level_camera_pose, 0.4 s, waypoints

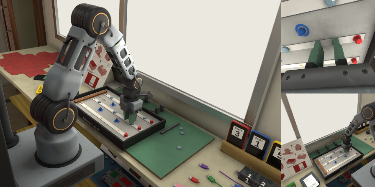R -8 632 954, 0 100 0, 69 0 -72, 24. Base. Camera 698, 3 47 88, 100 -6 0
R498658488500600500569500428024 B500500500

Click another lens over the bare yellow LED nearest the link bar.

R510652482501600501570500428024
